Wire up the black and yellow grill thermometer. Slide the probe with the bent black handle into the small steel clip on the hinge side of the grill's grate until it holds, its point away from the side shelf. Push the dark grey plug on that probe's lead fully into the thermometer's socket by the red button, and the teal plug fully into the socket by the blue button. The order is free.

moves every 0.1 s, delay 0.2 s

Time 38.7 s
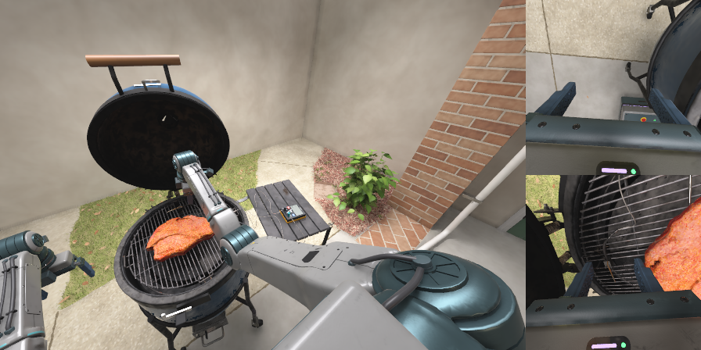C536 R413635397477596518538526411060e480615323 L333662317500600500582500557110e389627249

hold
hold
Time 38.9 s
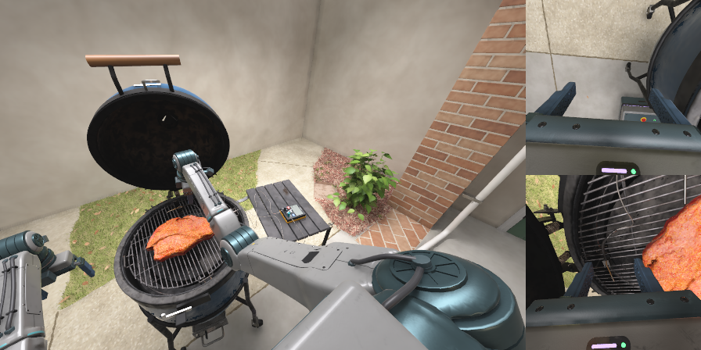C536 R413634397477596518538525411060e480615323 L333662317500600500582500557110e389627249

hold
hold
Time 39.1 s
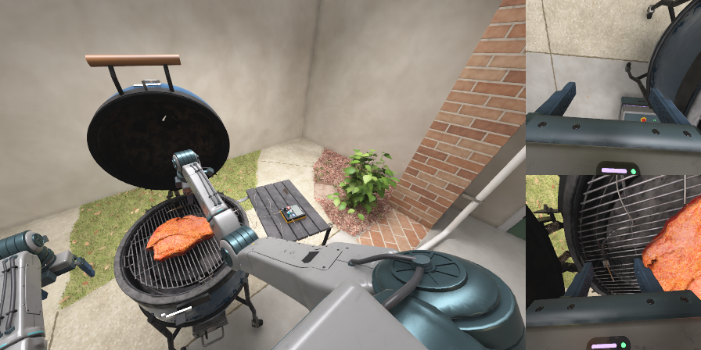C536 R413634397478596518538525411060e480615323 L333662317500600500582500557110e389627249

hold
hold
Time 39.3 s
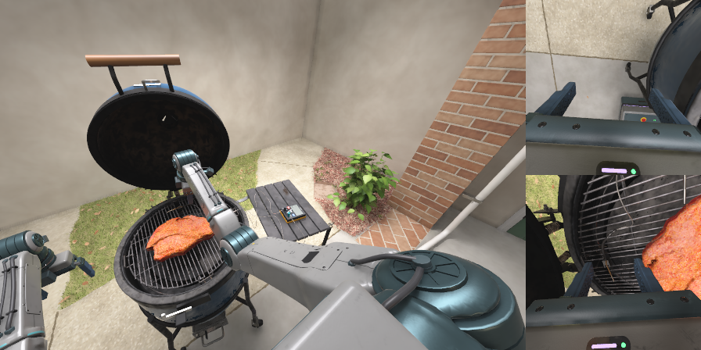C536 R413634397478596518538525411060e480615323 L333662317500600500582500557110e389627249

hold
hold
